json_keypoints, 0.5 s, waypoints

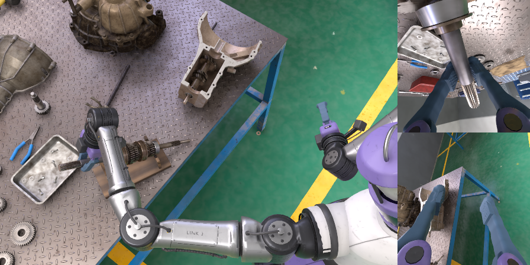R 401 26 1069, 89 -18 -42, -46 -39 -80, 60. L 392 764 987, -18 47 -86, -94 -35 1, 14. Camera -148 455 2168, 45 -4 -89, -14 -99 -3
{"right": {"points": [294.7, 47.0, 1119.8, 419.8, 41.6, 1101.5, 383.2, 9.9, 1037.2]}, "left": {"points": [414.0, 707.8, 1091.1, 375.8, 758.1, 987.6, 408.0, 770.0, 987.3]}}

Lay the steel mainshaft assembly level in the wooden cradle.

{"right": {"points": [293.2, 44.3, 1120.5, 418.4, 39.0, 1102.4, 381.9, 7.5, 1038.0]}, "left": {"points": [385.6, 768.3, 1034.5, 371.0, 788.4, 916.6, 389.8, 795.4, 917.2]}}
